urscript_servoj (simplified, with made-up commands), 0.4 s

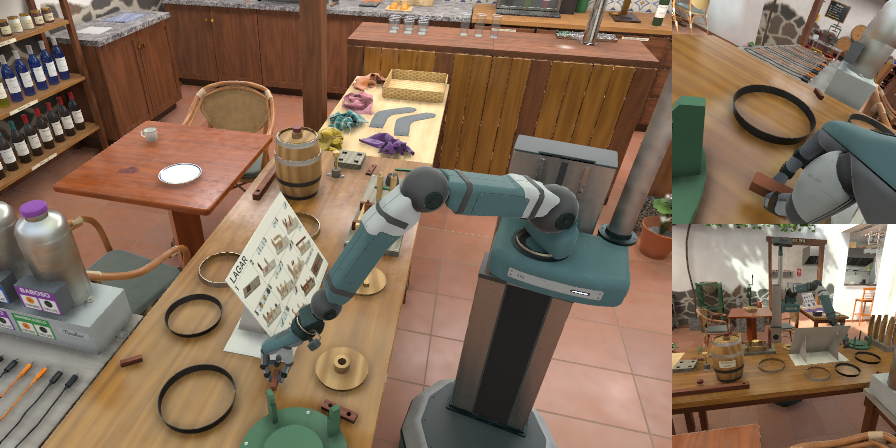R joints 52 67 82 -10 30, 500 -517 41, 32 8 -94, 25 -97 0, 0, tips 15 36 124, 17 59 125, 7 43 69. Torso joints 758. Base. Camera 1149 -64 1049, -75 -34 -57, -41 91 0
servoj([0.9102, 1.1753, 1.4263, -0.1734, 0.5262])
rq_move(254)
set_thumb([0.015, 0.036, 0.124])
set_index([0.017, 0.059, 0.125])
set_middle([0.007, 0.043, 0.069])
set_torso([0.758])
set_base([0.000, 0.000, 0.0000])

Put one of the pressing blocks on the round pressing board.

servoj([0.9350, 0.9712, 1.5572, -0.1029, 0.5280])
set_thumb([0.017, 0.051, 0.118])
set_index([0.019, 0.044, 0.119])
set_middle([0.007, 0.043, 0.065])
set_base([0.000, 0.000, 0.0002])
